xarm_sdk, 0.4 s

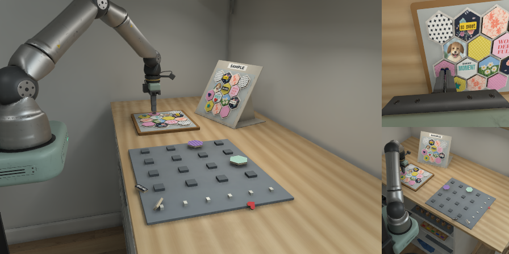R 489 400 864, 0 0 -100, 0 -100 0, 3. Camera 264 -940 1230, 27 91 -32, 96 -29 0
arm.set_servo_cartesian([488.5, 400.4, 864.3, -179.9, 0.2, -0.2])
arm.set_gripper_position(25)

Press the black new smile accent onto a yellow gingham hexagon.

arm.set_servo_cartesian([471.0, 325.6, 892.8, -179.9, -0.2, -5.7])
arm.set_gripper_position(211)
